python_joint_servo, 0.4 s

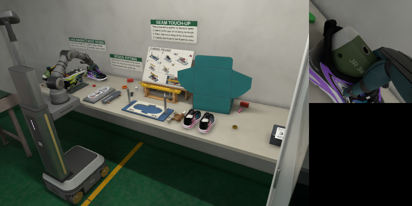R joints -14 47 7 71 -27 29 34, 643 181 78, 0 0 -100, 100 7 0, 55, tips 13 2 106, 18 70 105, 4 68 105. Torso joints 502. Base. Camera -929 -1600 922, 72 49 -48, 53 -85 -7
arm.servo_j([-0.251, 0.816, 0.116, 1.233, -0.476, 0.508, 0.587])
arm.gripper.move(0.055)
arm.move_thumb(0.013, 0.002, 0.106)
arm.move_index(0.018, 0.070, 0.105)
arm.move_middle(0.004, 0.068, 0.105)
torso.move(0.502)
base.move(0.000, 0.000, 0.000)

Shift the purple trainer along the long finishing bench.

arm.servo_j([-0.229, 0.758, 0.153, 1.194, -0.444, 0.604, 0.534])
arm.gripper.move(0.040)
arm.move_thumb(0.014, 0.034, 0.103)
arm.move_index(0.017, 0.045, 0.100)
arm.move_middle(0.004, 0.055, 0.102)
